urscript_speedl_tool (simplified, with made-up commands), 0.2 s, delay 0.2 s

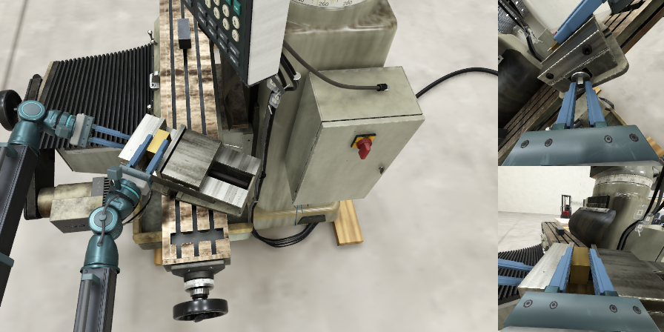R -194 795 511, 34 4 94, 94 -1 -34, 32. L -290 867 554, 94 34 -8, -26 54 -80, 17. Camera 898, 4 87 49, 100 -5 0

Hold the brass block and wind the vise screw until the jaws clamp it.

right: speedl(in_tool([0.000, 0.000, 0.000, 0.00, 0.00, 0.00]), a=5)
right: rq_move(255)
left: speedl(in_tool([0.000, 0.000, 0.001, -0.01, 0.02, 0.97]), a=5)
left: rq_move(150)
